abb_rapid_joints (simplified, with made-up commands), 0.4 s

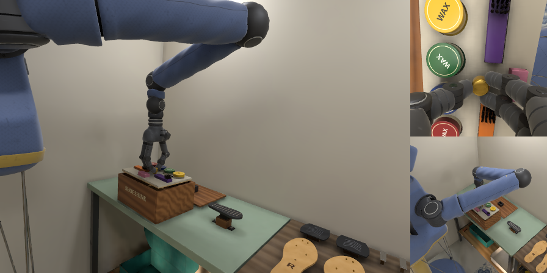R joints 104 30 -115 127 -70 -3 9, 583 -104 173, 3 -2 -100, -100 9 -3, 11, tips 0 -19 176, 15 17 178, -15 13 177. Torso joints 781. Base. Camera -38 -796 421, 81 57 -11, 58 -81 7
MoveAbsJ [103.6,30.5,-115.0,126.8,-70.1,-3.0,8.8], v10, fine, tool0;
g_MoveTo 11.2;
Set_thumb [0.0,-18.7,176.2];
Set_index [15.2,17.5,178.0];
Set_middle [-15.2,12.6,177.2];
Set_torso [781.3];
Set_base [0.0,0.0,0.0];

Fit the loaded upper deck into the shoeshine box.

MoveAbsJ [103.2,29.9,-115.2,126.6,-70.1,-4.0,9.1], v20, fine, tool0;
g_MoveTo 0.0;
Set_thumb [0.0,3.9,166.2];
Set_index [15.2,-4.4,168.1];
Set_middle [-15.2,-0.6,172.0];
